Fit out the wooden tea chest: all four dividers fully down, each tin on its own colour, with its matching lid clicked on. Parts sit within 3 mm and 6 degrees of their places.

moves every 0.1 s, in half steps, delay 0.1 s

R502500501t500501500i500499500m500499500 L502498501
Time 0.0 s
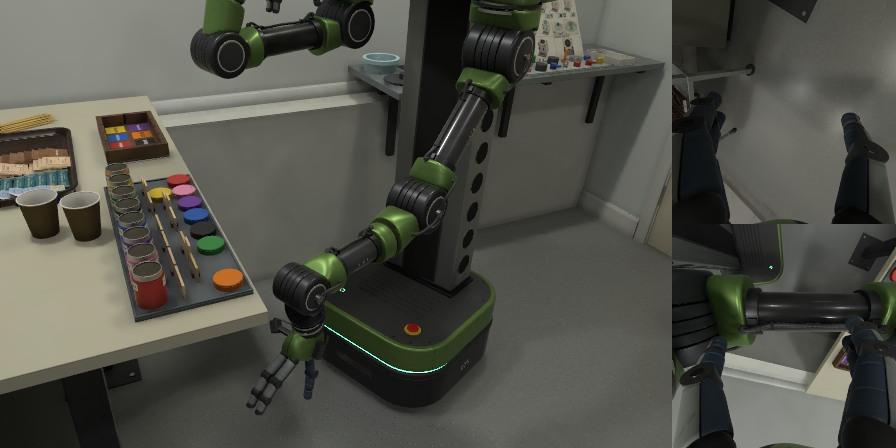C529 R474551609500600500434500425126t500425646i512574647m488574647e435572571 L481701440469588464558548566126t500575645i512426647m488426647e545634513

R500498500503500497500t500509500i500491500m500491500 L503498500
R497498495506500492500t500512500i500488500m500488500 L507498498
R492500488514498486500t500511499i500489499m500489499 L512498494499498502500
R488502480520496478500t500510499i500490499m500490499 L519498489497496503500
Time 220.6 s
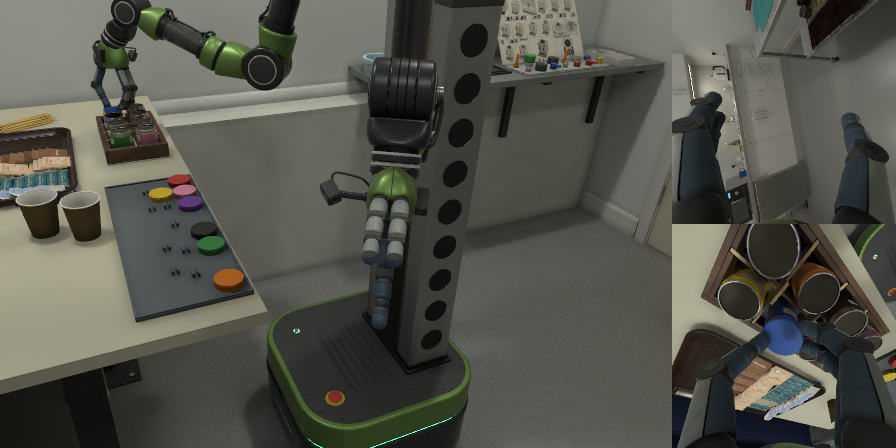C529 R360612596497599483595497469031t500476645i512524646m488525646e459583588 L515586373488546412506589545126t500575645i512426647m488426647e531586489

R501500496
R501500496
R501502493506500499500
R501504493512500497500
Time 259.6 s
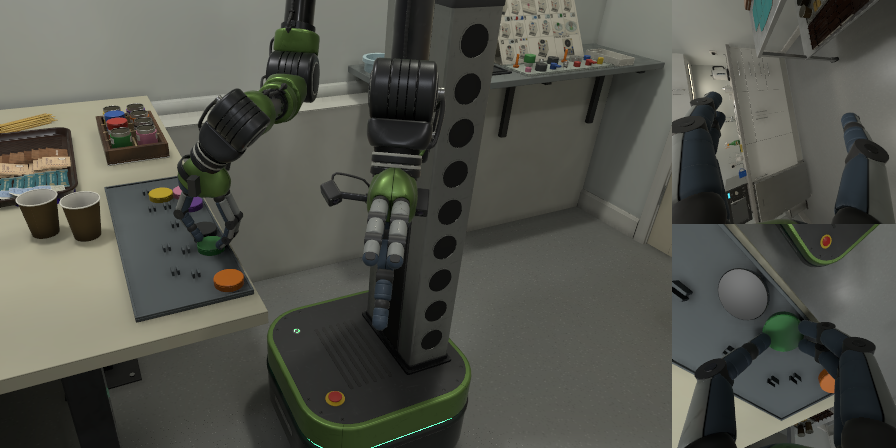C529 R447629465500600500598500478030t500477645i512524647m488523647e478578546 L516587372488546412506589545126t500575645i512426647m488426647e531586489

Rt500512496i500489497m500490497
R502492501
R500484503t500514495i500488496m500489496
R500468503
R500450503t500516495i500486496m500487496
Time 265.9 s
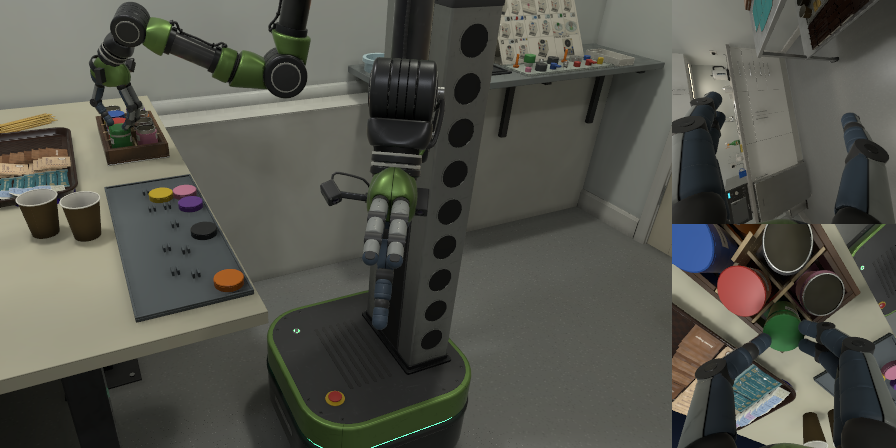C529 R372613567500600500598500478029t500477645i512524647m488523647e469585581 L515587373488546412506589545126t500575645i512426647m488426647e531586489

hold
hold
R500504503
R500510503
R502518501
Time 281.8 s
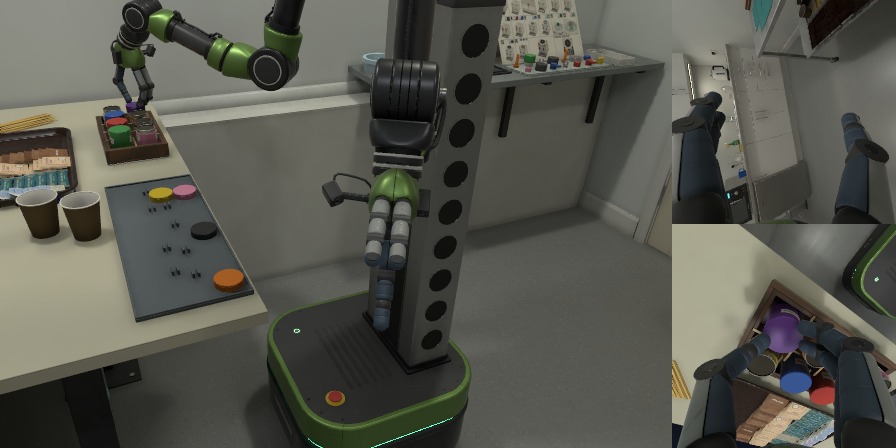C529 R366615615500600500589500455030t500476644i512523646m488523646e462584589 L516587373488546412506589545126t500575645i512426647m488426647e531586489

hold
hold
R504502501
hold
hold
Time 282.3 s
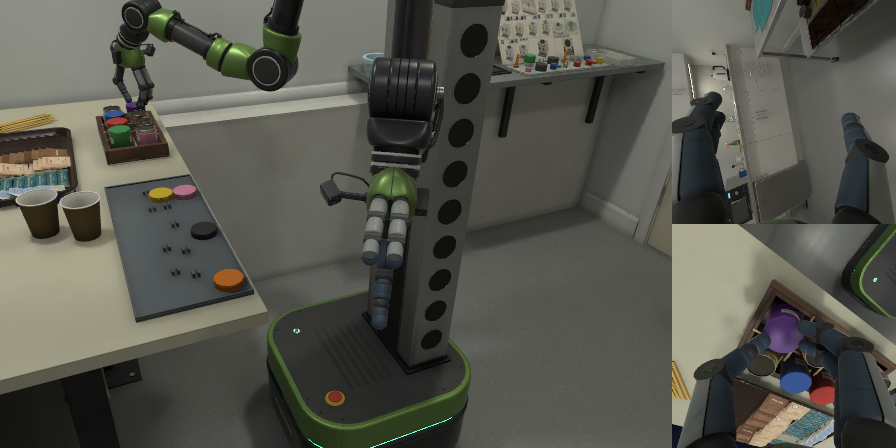C529 R366615615500600500589500455030t500476644i512523647m488524646e462584589 L515587373488546412506589545126t500575645i512426647m488426647e531586489

Rt500524490
Rt500518494i500485495m500484495
R502502501t500506498i500495498m500494498
Rt500497501i500503500m500502500
Rt500496501i500504500m500503500
Rt500495501
R502500501t500495501
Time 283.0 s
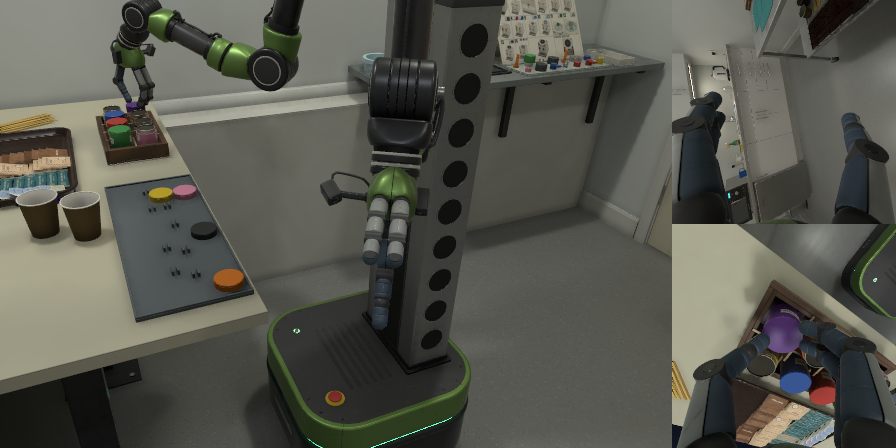C529 R366615615500600500589500455033t500475645i512525646m488525646e462584589 L515586373488546412506589545126t500575645i512426647m488426647e531586489

R502494501t500496501i500501500
R503486497
R511474483
R523468462500498500500t500501500
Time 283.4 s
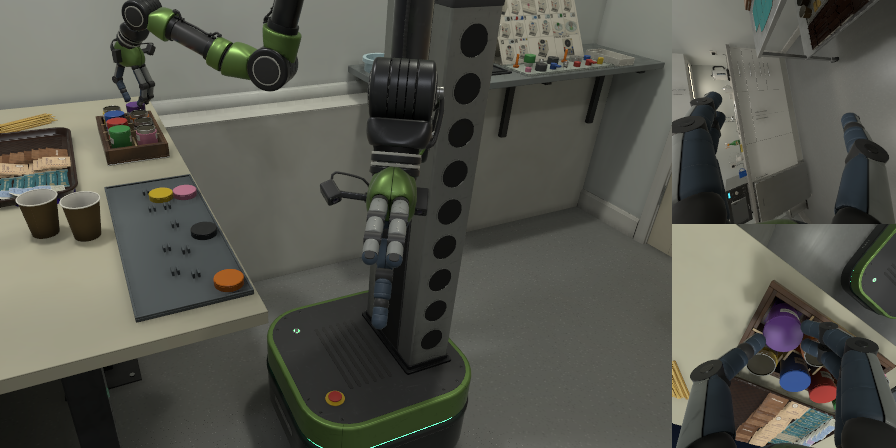C529 R366613614500600500589500455038t500471646i512526647m488526646e462584589 L515586373488546412506589545126t500575645i512426647m488426647e531586489

R537468435500496500500t500502500
R550474412500494500500
R558480395
R563484386500494500500
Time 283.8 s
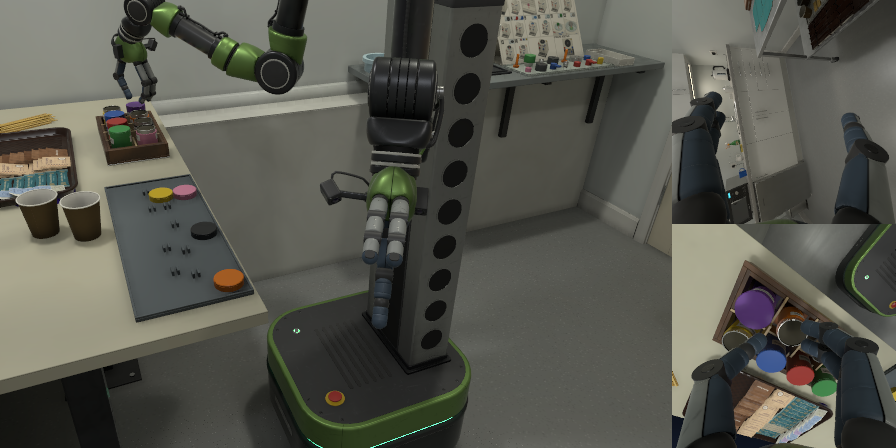C529 R372608603500600500591500457037t500472646i512527647m488526646e466585586 L515586373488546412506589545126t500575645i512426647m488426647e531586489

R564488382498494499500
R564490382498494499500
R565492383498494499500
R565492383
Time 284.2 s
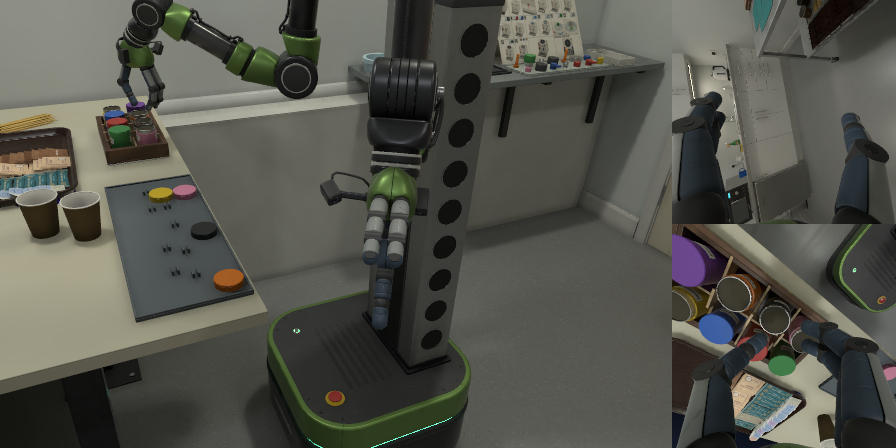C529 R383606582500600500592500460037t500472646i512527647m488526646e476586583 L515586373488546412506589545126t500575645i512426647m488426647e531586489

R567492382498494499500
R565494380
R567496382498494499500
R564496382
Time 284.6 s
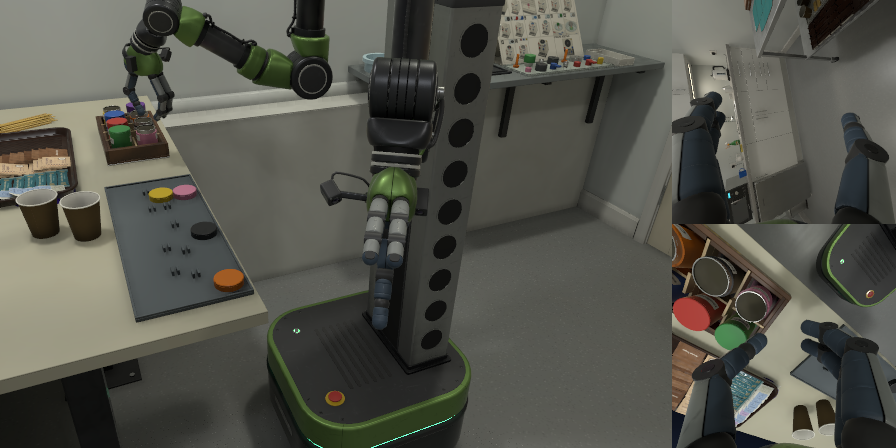C529 R394605561500600500593500463037t500472646i512527647m488526646e483586584 L515587373488546412506589545126t500575645i512426647m488426647e531586489

R565498383498496499500
R564498382
R565498380498496499500
R565498380
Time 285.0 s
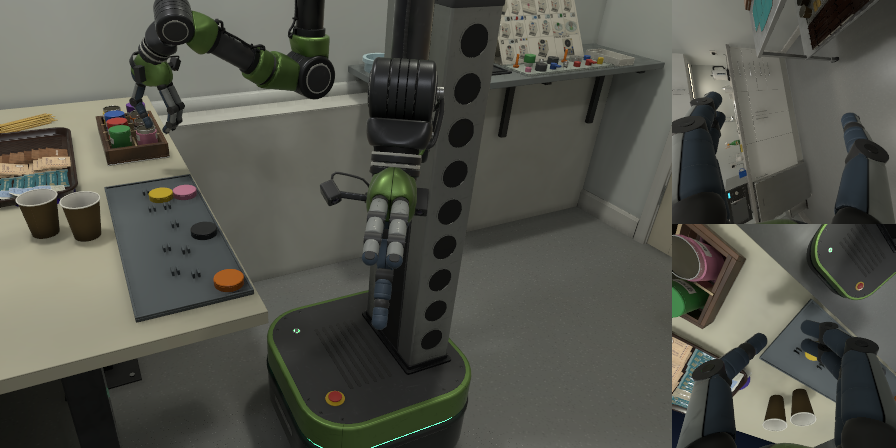C529 R405605540500600500594500465037t500472646i512527647m488526646e483586583 L515587373488546412506589545126t500575645i512426647m488426647e531586489

R565498380
R567500382498498499500
R565500380
R564500382
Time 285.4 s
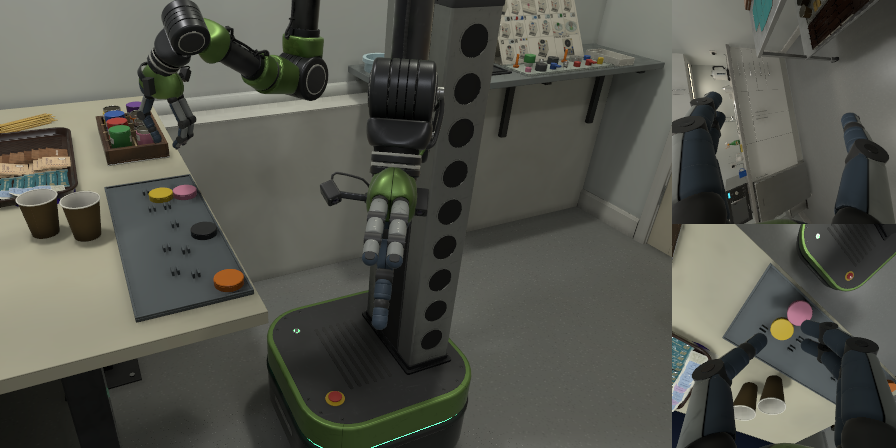C529 R416605519500600500594500467037t500472646i512527647m488526646e479586578 L515587373488546412506589545126t500575645i512426647m488426647e531586489

R564500382
R565500383
R565502383
R565504383
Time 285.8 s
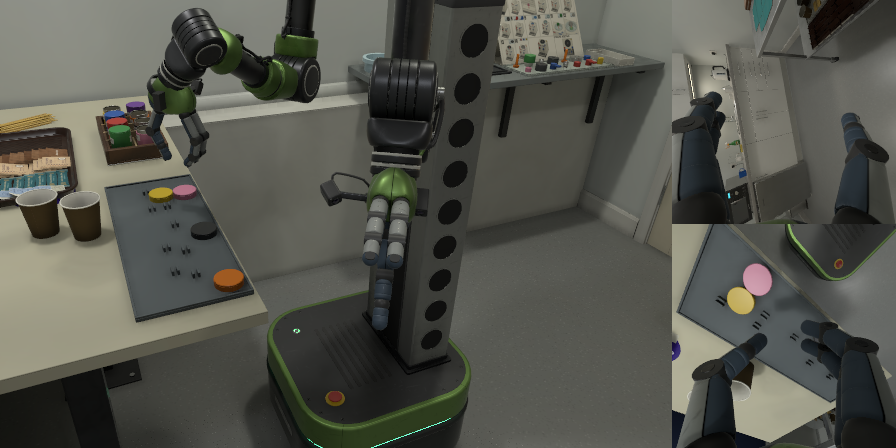C529 R427605498500600500594500467037t500472646i512527647m488526646e476584567 L515587372488546412506589545126t500575645i512426647m488426647e531586489

R565504383
R565504383
R565504383
R564506385500502500500
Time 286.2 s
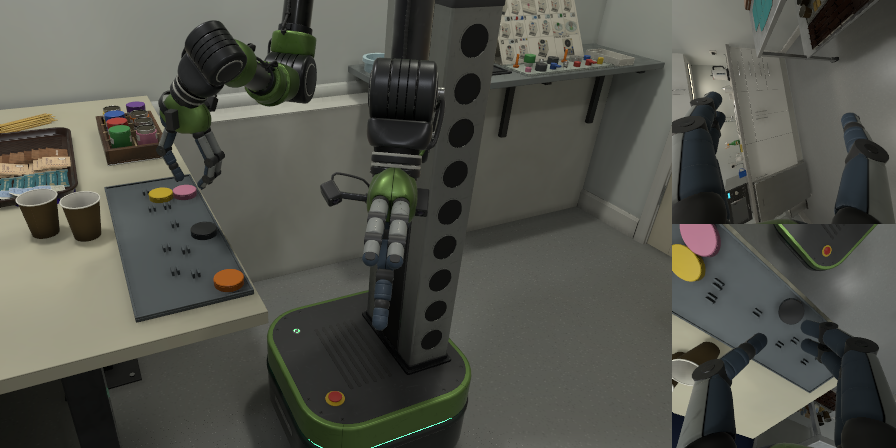C529 R439606477500600500594500467037t500472646i512527647m488526646e475580552 L516587372488546412506589545126t500575645i512426647m488426647e531586489

R564508385
R564510385
R563512386
R559516394497502500500
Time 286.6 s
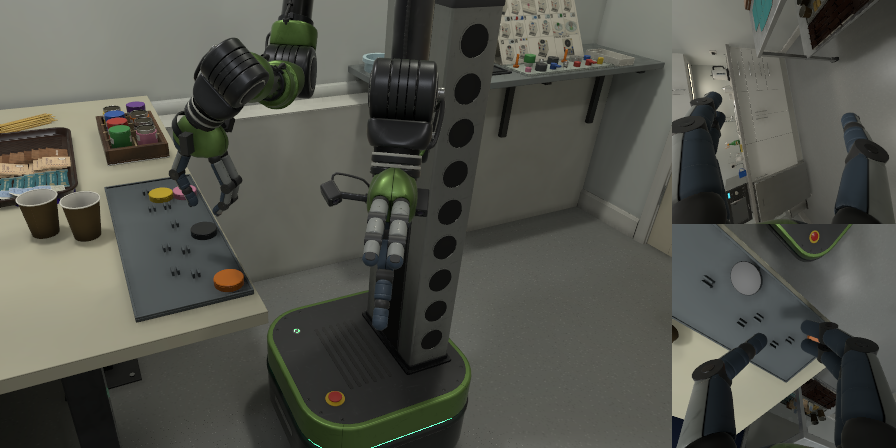C529 R450608457500600501594500466037t500472646i512527647m488526646e477573536 L516587372488546412506589545126t500575645i512426647m488426647e531586489

R551524410
R539532432
R524546460
R511554483
